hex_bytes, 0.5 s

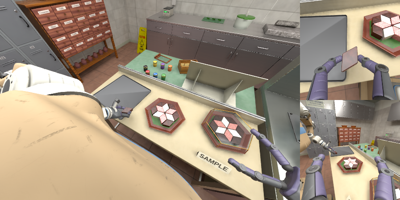R 296 332 75, -59 7 81, 81 2 59, 126, tips 0 -74 146, 0 74 147. L -153 555 345, 42 72 55, 80 0 -60, 36, tips 0 27 146, 0 -26 147. Base. Head 44 52. Camera 631, 0 79 61, 100 0 0

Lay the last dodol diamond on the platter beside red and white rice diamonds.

800800800800800800000800800800800800800895A9E8994FF805B1FD4E800800800800800800800800800800800
